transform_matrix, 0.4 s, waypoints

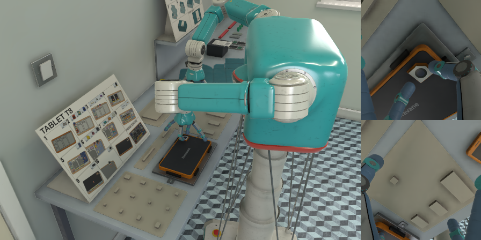R 323 -296 113, 0 0 -100, -96 27 0, 118, tips 0 -65 123, 95 0 110, 0 66 123, -93 0 111. L 338 -64 42, -1 0 -100, -28 -96 1, 29, tips 0 22 122, 87 0 115, 0 -20 122, -88 0 115. Base. Camera 195 958 837, 13 -81 -57, -99 -15 -1
right matrix: -0.273 -0.962 -0.001 0.323 -0.962 0.273 -0.005 -0.296 0.005 0.000 -1.000 0.113; gripper: 0.118; thumb: 0.000 -0.065 0.123; index: 0.095 0.000 0.110; middle: 0.000 0.066 0.123; ring: -0.093 0.000 0.111
left matrix: 0.960 -0.280 -0.010 0.338 -0.280 -0.960 -0.003 -0.064 -0.008 0.006 -1.000 0.042; gripper: 0.029; thumb: 0.000 0.022 0.122; index: 0.087 0.000 0.115; middle: 0.000 -0.020 0.122; ring: -0.088 0.000 0.115
base: 0.000 0.000 0.000

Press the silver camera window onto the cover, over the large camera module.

right matrix: -0.273 -0.962 -0.001 0.324 -0.962 0.273 -0.005 -0.296 0.005 0.000 -1.000 0.113; index: 0.097 0.000 0.107; middle: 0.000 0.065 0.124; ring: -0.096 0.000 0.108
left matrix: 0.960 -0.279 -0.009 0.328 -0.279 -0.960 -0.003 -0.004 -0.008 0.005 -1.000 0.078; gripper: 0.042; thumb: 0.000 0.027 0.123; index: 0.096 0.000 0.109; middle: 0.000 -0.027 0.123; ring: -0.096 0.000 0.108
